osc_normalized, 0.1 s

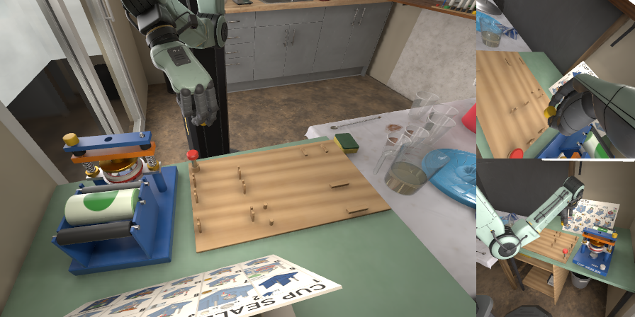R 434 -315 1033, 0 0 -100, 100 1 0, 7, tips 18 40 148, 32 76 150, 7 56 147, -13 51 67. Camera 851 -519 1328, -57 44 -69, 62 79 -1

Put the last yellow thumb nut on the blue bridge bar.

[-0.043, -0.127, 0.045, 0.000, -0.006, 0.011, 1.00, 0.005, 0.006, -0.001, 0.000, 0.000, 0.000, 0.000, 0.000, 0.000, 0.000, 0.000, 0.000]
